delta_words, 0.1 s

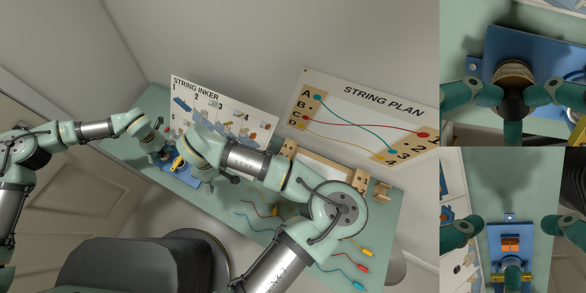R -76 613 178, 0 100 0, -88 0 -48, 62, tips 0 -39 147, 33 19 146, -34 20 146. L -302 734 318, 0 100 0, 98 0 22, 21, tips 0 19 131, 16 -8 132, -17 -9 132. Base. Camera 793, -7 91 42, 100 8 0

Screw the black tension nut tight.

R right 0 open 1t500500500i500500500m500500500 L left 1 up 2 cw 12 close 15t500483487i476512478m523515477 B500500500
